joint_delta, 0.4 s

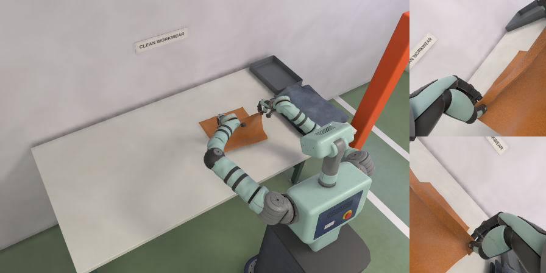R joints 61 28 -19 86 52 -99 60, 674 -163 147, 18 0 -98, 98 3 18, 0, tips 14 35 102, 18 49 105, 4 47 104. L joints 102 44 -91 78 74 -55 79, 688 84 146, 18 -3 -98, -97 17 -18, 2, tips 14 -35 102, 18 -50 104, 4 -50 104. Torso joints 212. Base. Camera -404 847 1554, 57 -34 -75, -49 -87 3

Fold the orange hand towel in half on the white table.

R457519518577527451525499t501511495i499489495m500496498 L515510485569480468578498t501490496i499511496m500504498 B525513500
